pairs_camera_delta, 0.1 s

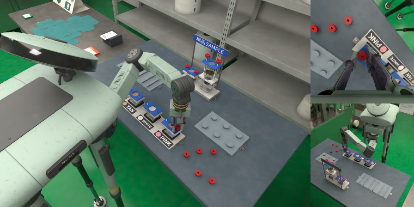R 103 103 997, 0 68 73, -100 -6 6, 23. Base. Camera 899, 0 -68 -73

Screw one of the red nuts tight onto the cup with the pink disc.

position x=+0 y=+1 z=+1 rotation rx=+0.1 ry=+18.7 rz=+20.1 grip=-8 | base forward=+0 left=+0 turn_left=+0.0
